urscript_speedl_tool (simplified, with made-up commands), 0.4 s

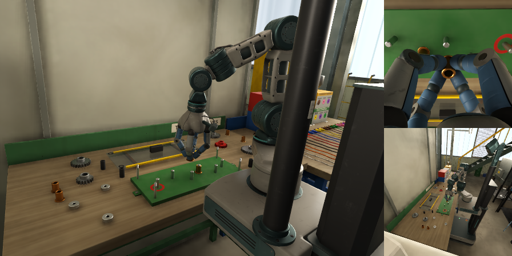R 16 329 764, -5 100 7, -98 -6 17, 14, tips 0 -16 157, 17 0 157, 0 17 157, -16 0 157. Base. Camera 443, 2 30 96, 100 -6 0

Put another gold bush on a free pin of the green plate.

speedl(in_tool([0.007, -0.018, 0.000, 0.00, 0.01, 0.00]), a=5)
rq_move(255)
set_thumb([0.000, 0.000, 0.000])
set_index([0.000, 0.000, 0.000])
set_middle([0.000, 0.000, 0.000])
set_ring([0.000, 0.000, 0.000])
set_base([0.000, 0.000, 0.000])
